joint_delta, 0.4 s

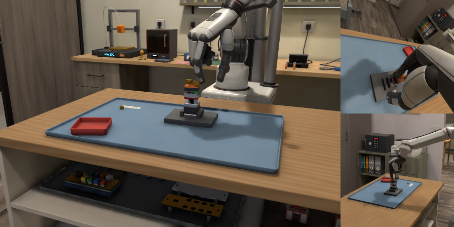R joints -17 6 105 -54 60 57, 636 75 139, 0 0 -100, 81 -59 0, 25, tips 22 33 177, 21 97 177, 9 61 106, -14 57 94, -30 55 85. Torso joints 372. Base. Camera 1500 342 312, -87 -40 -30, -42 91 1

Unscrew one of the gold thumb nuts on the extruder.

R525499500513486478501t500500500i500503501m500500500r500500500l500501499
